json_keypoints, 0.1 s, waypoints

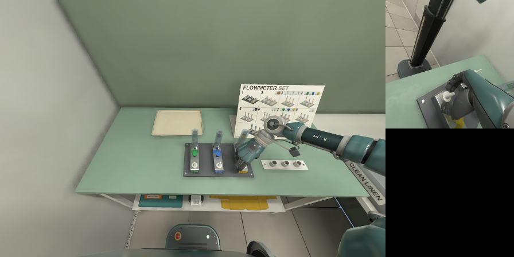R 385 -233 913, 0 0 -100, -52 85 0, 34, tips 15 22 124, 24 71 125, 7 71 125, -10 40 62, -21 39 57. Base. Camera 129 -4 1477, 64 1 -77, 2 -100 0
{"arm": {"points": [385.7, -233.4, 1033.1, 399.3, -256.3, 912.9, 371.0, -210.1, 913.2], "thumb": [15.5, 21.9, 123.9], "index": [24.1, 70.9, 125.3], "middle": [6.6, 71.3, 125.5], "ring": [-9.7, 40.2, 61.6], "little": [-21.3, 39.3, 56.8]}, "base": [0.0, 0.0, 0.000]}

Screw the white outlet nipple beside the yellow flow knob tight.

{"arm": {"points": [385.9, -232.0, 1033.7, 410.6, -241.6, 913.7, 360.1, -223.7, 913.8], "thumb": [14.8, 21.7, 123.8], "index": [24.0, 71.2, 125.2], "ring": [-9.8, 38.8, 63.8], "little": [-20.8, 38.9, 59.0]}, "base": [-0.2, -0.4, 0.000]}
